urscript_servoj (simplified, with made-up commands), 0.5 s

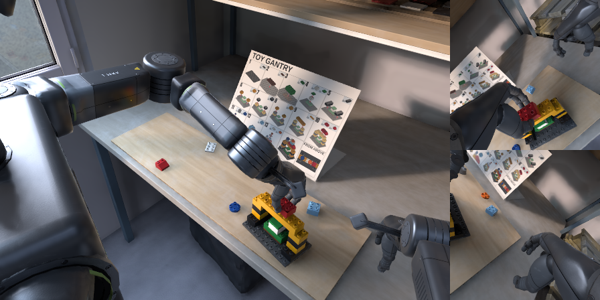R joints 73 44 -85 80 76 -44 4, 582 -205 89, 0 0 -100, 83 55 0, 54, tips 14 12 124, 23 80 125, 6 81 125, -10 40 66, -21 39 59. L joints 83 17 -96 104 45 -86 95, 466 -9 140, -1 0 -100, -100 -6 1, 26, tips 15 -25 124, 24 -66 125, 6 -66 125, -10 -43 56, -22 -42 51. Torso joints 353. Base. Camera 73 -343 705, 43 64 -63, 83 -56 0
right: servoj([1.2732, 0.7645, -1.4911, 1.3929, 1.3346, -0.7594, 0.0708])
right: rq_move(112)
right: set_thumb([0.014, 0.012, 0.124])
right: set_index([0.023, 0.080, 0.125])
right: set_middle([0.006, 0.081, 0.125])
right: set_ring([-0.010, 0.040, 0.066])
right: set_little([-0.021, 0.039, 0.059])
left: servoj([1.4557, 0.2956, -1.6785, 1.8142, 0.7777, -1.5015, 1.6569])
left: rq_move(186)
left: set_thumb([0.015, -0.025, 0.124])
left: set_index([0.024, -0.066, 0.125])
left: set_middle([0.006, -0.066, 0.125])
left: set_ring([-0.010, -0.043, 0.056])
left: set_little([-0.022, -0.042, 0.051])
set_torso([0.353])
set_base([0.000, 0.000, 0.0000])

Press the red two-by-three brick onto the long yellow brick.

right: rq_move(113)
right: set_thumb([0.015, 0.012, 0.124])
right: set_index([0.023, 0.081, 0.125])
right: set_little([-0.021, 0.039, 0.060])
left: servoj([1.4467, 0.3050, -1.6804, 1.8286, 0.7577, -1.4996, 1.6782])
left: rq_move(225)
left: set_thumb([0.018, -0.049, 0.116])
left: set_index([0.022, -0.054, 0.121])
left: set_middle([0.005, -0.054, 0.120])
left: set_little([-0.021, -0.041, 0.052])
set_base([0.000, 0.000, 0.0001])
